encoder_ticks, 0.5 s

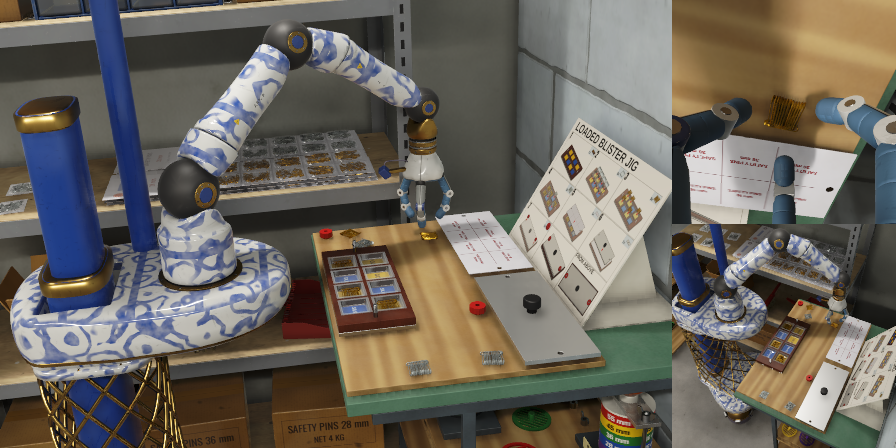R joints -38 44 -21 85 18 55 -58, 543 220 69, -1 -1 -100, 33 94 -1, 56, tips 0 -36 147, 31 18 146, -31 18 147. Torso joints 542. Base. Camera 195 -1430 766, 8 92 -39, 99 -12 -6
1612,2548,1811,3016,2247,2670,1387,56,0,-36,147,31,18,146,-31,18,147,542,0,0,2048

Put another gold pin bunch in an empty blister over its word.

1544,2570,1707,3019,2337,2687,1737,55,0,-35,147,31,18,147,-30,18,147,543,0,0,2048
